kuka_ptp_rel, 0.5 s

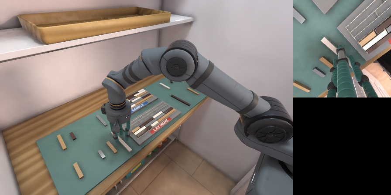R joints -12 -13 57 73 -16 60 10, 629 228 40, -1 0 -100, -2 -100 0, 38. Torso joints 750. Camera 256 472 612, 54 -58 -61, -71 -70 4

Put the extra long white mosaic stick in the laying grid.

PTP_REL {A1 0.17, A2 -0.03, A3 0.88, A4 0.07, A5 0.94, A6 -1.24, A7 -0.10}
GRIP(19.1)
